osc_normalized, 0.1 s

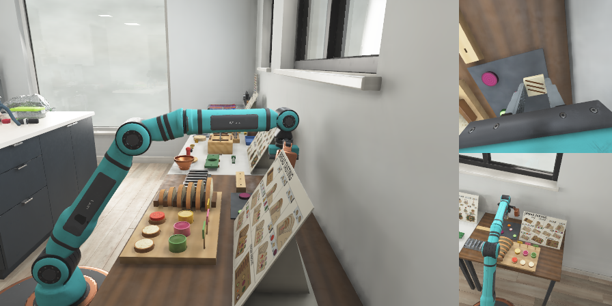R 915 -206 105, 0 1 -100, 93 -38 0, 37. Base. Camera 318 -1196 520, 34 90 -27, 94 -35 1

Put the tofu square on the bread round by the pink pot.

[-0.074, 0.023, 0.073, 0.010, -0.015, 0.000, 0.41, 0.000, 0.000, 0.000]
